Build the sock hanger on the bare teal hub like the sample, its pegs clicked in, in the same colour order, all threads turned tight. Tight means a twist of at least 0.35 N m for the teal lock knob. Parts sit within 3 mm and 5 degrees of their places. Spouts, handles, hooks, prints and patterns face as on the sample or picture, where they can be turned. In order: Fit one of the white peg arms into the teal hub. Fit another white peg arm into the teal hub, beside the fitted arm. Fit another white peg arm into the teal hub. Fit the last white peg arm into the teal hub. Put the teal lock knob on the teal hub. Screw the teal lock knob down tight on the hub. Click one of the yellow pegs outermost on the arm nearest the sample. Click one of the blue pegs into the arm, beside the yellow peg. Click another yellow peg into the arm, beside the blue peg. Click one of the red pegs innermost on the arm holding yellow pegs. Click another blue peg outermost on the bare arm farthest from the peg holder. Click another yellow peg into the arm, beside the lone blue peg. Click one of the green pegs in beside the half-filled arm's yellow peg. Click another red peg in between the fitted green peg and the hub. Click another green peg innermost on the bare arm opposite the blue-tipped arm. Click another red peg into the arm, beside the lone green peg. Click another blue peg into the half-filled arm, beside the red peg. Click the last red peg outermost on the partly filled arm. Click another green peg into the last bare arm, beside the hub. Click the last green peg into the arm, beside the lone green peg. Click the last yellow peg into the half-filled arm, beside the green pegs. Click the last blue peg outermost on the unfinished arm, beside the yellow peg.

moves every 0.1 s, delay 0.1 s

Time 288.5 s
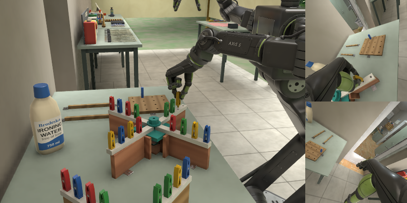C523 R541527605500600500400500502096t515488623i521606624m504606625r487607622l472604602e604532640 L518589460497600501583503444000t515463624i516442625m507455563r490457556l478459551e580539381

L500504499501500501500
L499505499
L501505499
L502504499
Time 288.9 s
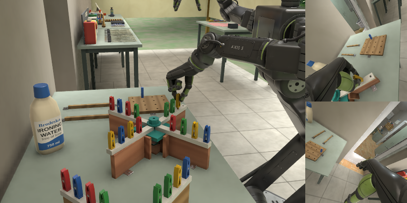C523 R541527605500600500400500502096t515488623i521606624m504606625r487607622l472604602e604532640 L518591460496600502583504444000t515462624i516442625m507455563r490457556l478459551e581539380

hold
L501503499
hold
L501504499
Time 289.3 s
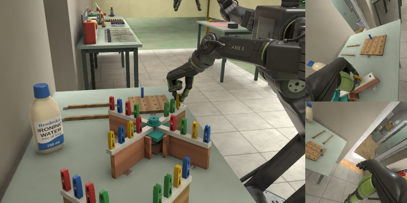C523 R541527605500600500400500502096t515488623i521606624m504606625r487607622l472604602e604532640 L518591460496600502583505444000t515462624i516442625m507455563r490457556l478459551e581539380

L501506498
L501509498e499500500
L501511497e500500500
L501513497e500502500
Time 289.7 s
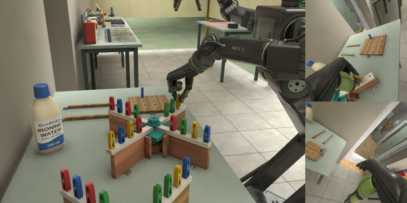C523 R541527605500600500400500502096t515488623i521606624m504606625r487607622l472604602e604532640 L518592460495600503583505444000t515462624i516442625m507455563r490457556l478459551e581539380

L501515497
L501516496
L501515496
hold
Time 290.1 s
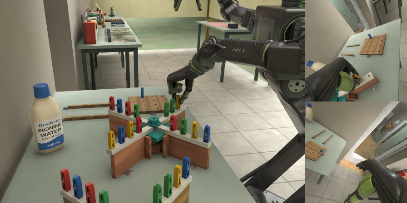C523 R541527605500600500400500502096t515488623i521606624m504606625r487607622l472604602e604532640 L518593460495600503583506444000t515461623i516441625m507455563r490457556l478459551e581539380

hold
hold
L501505498t501492497i502509497
L500499499t500499500i500500501
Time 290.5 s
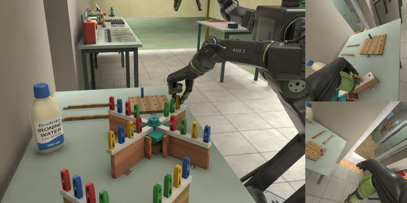C523 R541527605500600500400500502096t515488623i521606624m504606625r487607622l472604602e604532640 L518593460495600503583505444000t515461623i516441625m507455563r490457556l478459551e581539380

L500497500t500502500i500498500
L500492500t500504500i499496500
L500477500t500506500i499495499m500500502r500501502l500501502
L499463505500499500500t500507500m500503504r500504503l501503503
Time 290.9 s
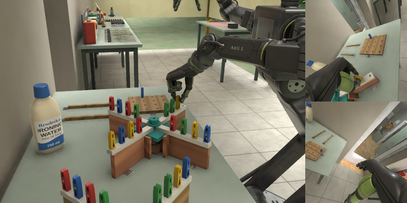C523 R541527604500600500400500502096t515488623i521606624m504606625r487607622l472604602e604532640 L517589460497600502583504444005t515466624i515437626m507455563r490457556l478459551e581538380

L491463523500493500500i500499500m500500505r500501505l500502505
L482472541500487499500m500502505r500501503e450482532
L476490554500483499500t500501501m499500507r500499505l500500502e439484546
L474505558500481499500l501500502e439491556
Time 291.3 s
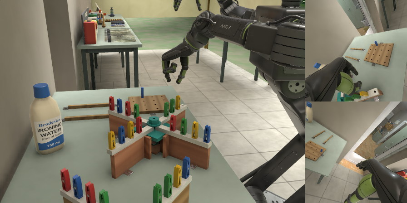C523 R541527604500600500400500502096t515488623i521606624m504606625r487607622l472604602e604532640 L511577476497600501591503459010t515471624i515435626m507457570r490459562l478461556e562531393

L475516557500481499500e446498561
L476521557500481500500m500499502r500500502l501500502
L477522555500481500500l500500502
L476523555500481500500m500500501r500501501
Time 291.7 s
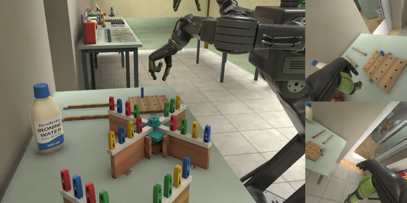C523 R541527605500600500400500502096t515488623i521606624m504606625r487607622l472604602e604533640 L501585498499600500599501483010t515471625i515435626m506456574r490459565l479461558e546531414

L476524554500481500500r500501501e478513573
L476523553501481499500e486513575
L478522550501484499500
L481518543501489501500
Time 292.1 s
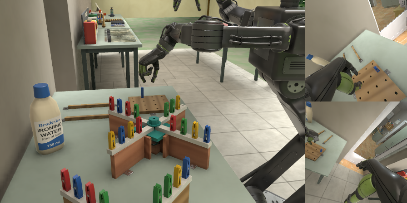C523 R541527605500600500400500502096t515488623i521606624m504606625r487607622l472604602e604532640 L489596525501600500599499514010t515471625i515436626m506457574r490460566l478461559e535538454

L486519532500494501500e505525545
L490516520
L495510508
L499502501
